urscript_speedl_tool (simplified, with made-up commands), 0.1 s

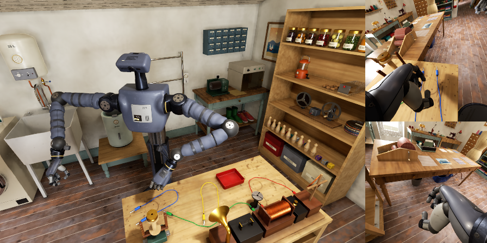R -708 797 733, 33 93 -14, -39 0 -92, 14, tips 17 26 106, 18 67 108, 6 44 74, -10 40 66, -21 39 60. L -181 817 712, -30 93 19, 54 0 84, 14, tips 17 -26 106, 17 -68 108, 7 -44 74, -10 -40 66, -21 -40 59. Base. Camera 1798, -2 50 86, 100 4 0

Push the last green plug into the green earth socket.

right: speedl(in_tool([-0.007, -0.002, 0.000, 0.00, 0.00, 0.00]), a=5)
right: rq_move(217)
right: set_thumb([0.000, 0.000, 0.000])
right: set_index([0.000, 0.000, 0.000])
right: set_middle([0.000, 0.000, 0.000])
right: set_ring([0.000, 0.000, 0.000])
right: set_little([0.000, 0.000, 0.000])
left: speedl(in_tool([0.000, 0.000, 0.000, 0.00, 0.00, 0.00]), a=5)
left: rq_move(217)
left: set_thumb([0.000, 0.000, 0.000])
left: set_index([0.000, 0.000, 0.000])
left: set_middle([0.000, 0.000, 0.000])
left: set_ring([0.000, 0.000, 0.000])
left: set_little([0.000, 0.000, 0.000])
set_base([0.000, 0.000, 0.33])
